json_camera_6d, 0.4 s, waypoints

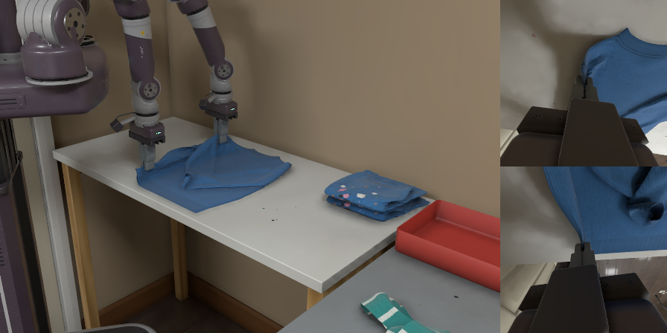R -283 -6 1509, -5 90 42, 76 31 -57, 5. L -92 -89 1702, -4 91 42, 73 31 -61, 7. Base. Camera 624, 0 -92 -38
{"right": {"position": [-0.283, -0.006, 1.509], "rotation": [0.646, -0.291, 0.706, 0.761, 0.312, -0.569], "gripper": 0.005}, "left": {"position": [-0.092, -0.089, 1.702], "rotation": [0.681, -0.281, 0.676, 0.731, 0.312, -0.607], "gripper": 0.007}, "base": [0.000, 0.000, 0.000]}

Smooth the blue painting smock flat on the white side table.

{"right": {"position": [-0.264, -0.007, 1.489], "rotation": [0.658, -0.280, 0.700, 0.741, 0.406, -0.534], "gripper": 0.004}, "left": {"position": [-0.076, -0.092, 1.685], "rotation": [0.687, -0.276, 0.672, 0.721, 0.380, -0.580], "gripper": 0.004}, "base": [0.000, 0.000, 0.000]}
